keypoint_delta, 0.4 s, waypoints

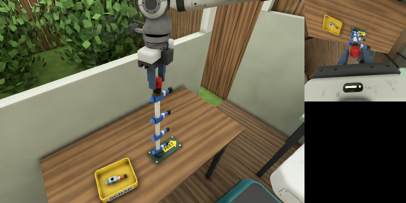R 6 299 417, 0 100 0, 58 0 81, 41. Camera 751, -2 68 73, 100 3 0

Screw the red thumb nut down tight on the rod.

R500499500524499532476499468
